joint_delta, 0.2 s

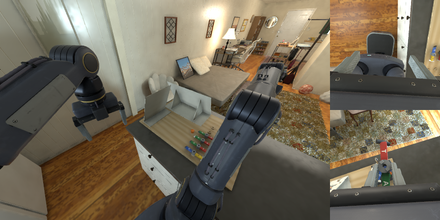R joints 67 10 -13 57 -14 56 18, 131 -815 371, -5 -64 -77, -100 8 1, 27. L joints -50 32 0 58 -13 106 48, 374 -52 407, 0 0 -100, 0 -100 0, 110. Torso joints 585. Base. Camera 40 -54 701, 62 -47 -62, -60 -80 0

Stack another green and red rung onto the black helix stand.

R554558527420607500350474 L500499500501500500500500 B500500500
